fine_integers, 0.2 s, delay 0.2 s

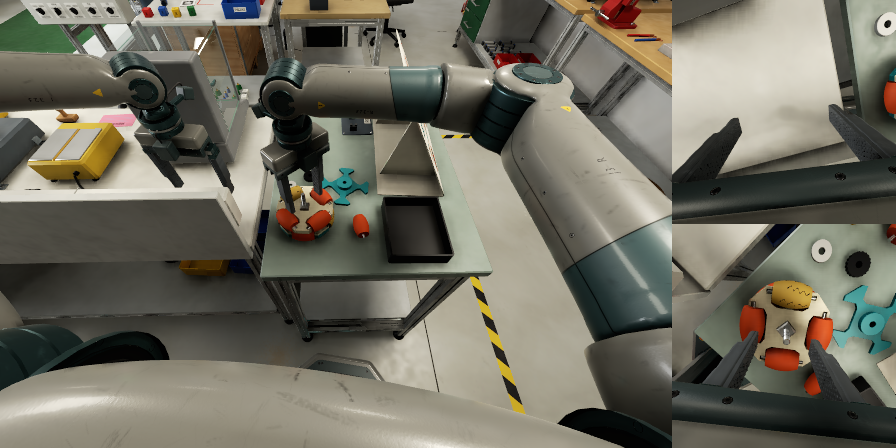R 506 145 108, -1 -1 -100, 77 -64 0, 72. L 515 406 97, 0 -1 -100, 2 -100 1, 124. Base. Head 8 56. Camera 125 14 589, 55 8 -83, 15 -99 0
50640,14539,10772,28373,13357,-261,7195,51538,40643,9732,31345,310,-17,12373,0,0,0,1470,9783

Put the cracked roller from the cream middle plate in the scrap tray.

54786,19372,9854,28397,13364,-38,7195,51445,40874,9554,31401,315,-47,12373,6,13,0,1463,9781
